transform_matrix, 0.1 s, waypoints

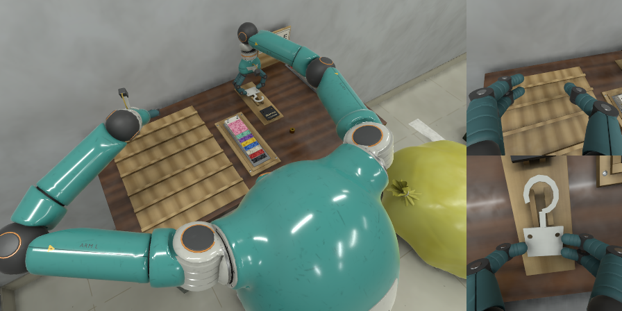R 604 -259 16, -20 4 -98, 13 99 1, 48, tips 0 -33 131, 12 32 131, -12 32 132. L 558 193 185, 72 -23 -65, -30 -95 0, 63, tips 0 41 146, 12 -40 147, -12 -40 146. Base. Camera -96 240 811, 49 -28 -83, -53 -85 -3
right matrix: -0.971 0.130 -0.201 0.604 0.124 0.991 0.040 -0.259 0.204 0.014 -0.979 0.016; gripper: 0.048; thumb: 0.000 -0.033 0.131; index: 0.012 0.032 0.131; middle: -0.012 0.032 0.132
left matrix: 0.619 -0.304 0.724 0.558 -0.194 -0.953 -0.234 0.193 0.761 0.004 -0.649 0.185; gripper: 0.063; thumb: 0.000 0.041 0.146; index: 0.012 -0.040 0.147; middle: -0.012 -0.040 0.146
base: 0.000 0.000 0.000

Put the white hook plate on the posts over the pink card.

right matrix: -0.971 0.130 -0.200 0.604 0.125 0.991 0.040 -0.259 0.204 0.014 -0.979 0.036; gripper: 0.033; thumb: 0.000 -0.030 0.130; index: 0.012 0.030 0.131; middle: -0.012 0.030 0.131
left matrix: 0.619 -0.303 0.724 0.558 -0.195 -0.953 -0.233 0.193 0.761 0.003 -0.649 0.185; gripper: 0.064
